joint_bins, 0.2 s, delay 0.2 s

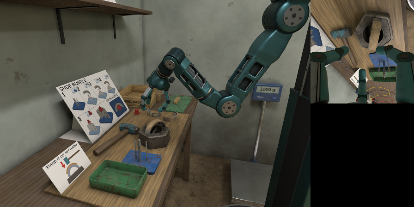R joints 1 21 117 -40 -100 -126, 530 -83 189, 30 -4 -95, -32 94 -14, 68, tips 0 -42 152, 37 21 152, -37 21 152. Torso joints 697. Base. Camera 483 731 501, 3 -94 -35, -100 -3 -2

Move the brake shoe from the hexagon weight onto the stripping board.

126 129 131 134 126 97 117 128 128 128 128 128 128 128 128 128 128 128 128 128
